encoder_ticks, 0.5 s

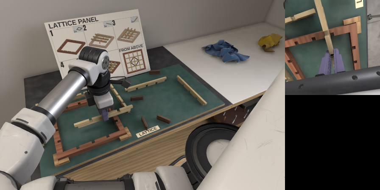R joints -59 98 79 124 77 94 43, 628 -29 71, 0 -1 -100, -94 34 0, 8. Torso joints 582. Camera 233 204 567, 51 -55 -67, -72 -69 2
1378,3160,2947,3460,2928,3121,2542,8,582

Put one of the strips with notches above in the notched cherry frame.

1294,3142,2958,3434,2954,3130,2655,0,582
